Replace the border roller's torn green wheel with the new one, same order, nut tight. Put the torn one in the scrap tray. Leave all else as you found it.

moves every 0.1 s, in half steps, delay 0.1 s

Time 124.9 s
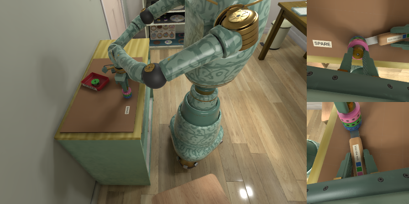C547 R444675450522571433405500469027e484606528 L452664427500600500525500597023e496597372

L502498500500546500511
L502498500500522500500
hold
hold
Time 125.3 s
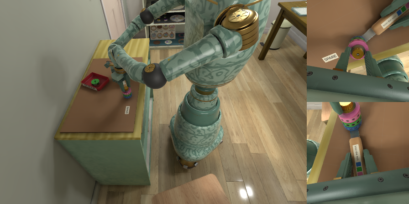C547 R444675450522571433405500469027e484606528 L451664427500600500561500579034e496597372

L500500500500492500500
L500500500500456500500
L502498500500414500500
L502498500500394500500
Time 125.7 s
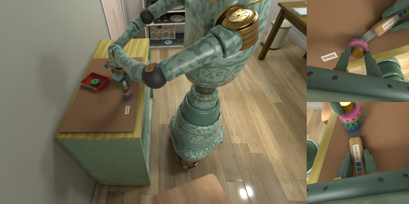C547 R444675450522571433405500469027e484606528 L451664427500600500544500590034e496597372

L502498500500390500500
L500498498500390500500
L500498498500390500500
L502500500500390500500e494486499
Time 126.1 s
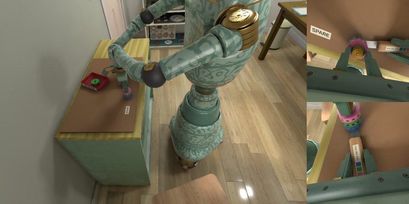C547 R444675450522571433405500469027e484606528 L452664427500600500475500597034e496596372

L502500500500390500500
L502498500500390500500
L502498499500390500500
L502498499500388500500
